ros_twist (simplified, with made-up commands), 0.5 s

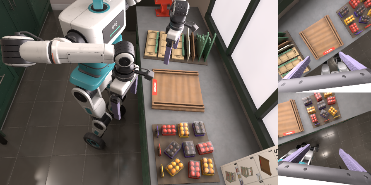R 382 -334 1152, 0 0 -100, 0 -100 0, 128. L 432 87 1102, 0 0 -100, 0 -100 0, 128. Base. Camera 606 -736 1816, -24 57 -79, 90 43 4

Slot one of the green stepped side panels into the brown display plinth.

right_twist: {linear: {x: 0.000, y: 0.000, z: 0.000}, angular: {x: 0.00, y: 0.00, z: 0.00}}
right_gripper: {position: 0.128}
left_twist: {linear: {x: 0.012, y: 0.046, z: 0.000}, angular: {x: 0.00, y: 0.00, z: 0.04}}
left_gripper: {position: 0.128}
cmd_vel: {linear: {x: 0.000, y: 0.000}, angular: {z: 0.000}}
